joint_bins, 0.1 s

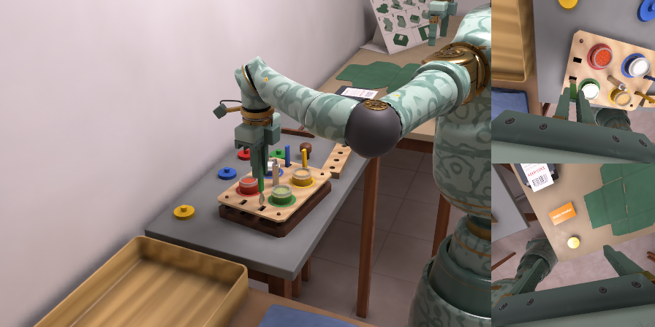R joints 148 79 -125 117 146 -123 70, 382 -400 224, 0 -1 -100, 14 -99 1, 110. L joints 91 98 -80 110 130 -114 59, 346 519 146, 0 0 -100, 15 -99 0, 13. Torso joints 311. Base. Camera -338 1256 705, 62 -63 -47, -73 -68 -5

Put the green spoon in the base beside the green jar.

128 128 128 128 128 128 128 255 128 129 127 129 126 130 127 16 128 128 128 128
